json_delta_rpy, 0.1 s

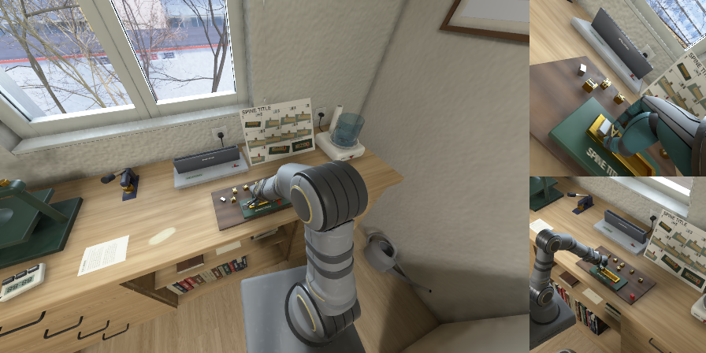R 467 92 58, 0 0 -100, 99 16 0, 9, tips 13 23 104, 13 53 105, 6 38 53. Camera 18 143 684, 68 -14 -72, -20 -98 0

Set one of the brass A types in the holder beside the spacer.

{"arm": {"grip": 0.00, "thumb": {"thumb_x": 0.0, "thumb_y": -6.0, "thumb_z": 1.0}, "index": {"index_x": -1.0, "index_y": 5.0, "index_z": 1.0}}}
